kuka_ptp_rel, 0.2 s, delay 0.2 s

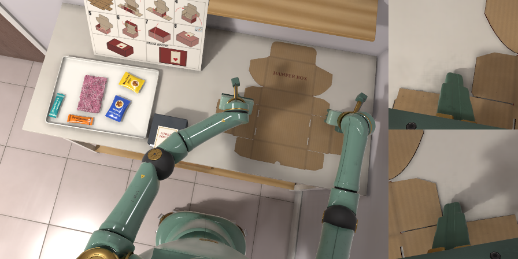R joints 49 22 -11 59 50 -87 24, 657 -385 815, 42 -2 -91, -3 -100 1, 0. L joints 70 -6 -78 44 51 -69 78, 662 -20 816, 56 -2 -83, -2 -100 1, 0. Torso joints 312. Base. Camera 273 60 1923, 21 5 -98, 18 -98 -1

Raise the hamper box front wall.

R: PTP_REL {A1 -3.66, A2 0.93, A3 1.16, A4 6.39, A5 1.53, A6 -2.95, A7 2.00}
R: GRIP(0.3)
L: PTP_REL {A1 -1.57, A2 3.43, A3 0.17, A4 8.69, A5 -0.51, A6 -5.37, A7 5.46}
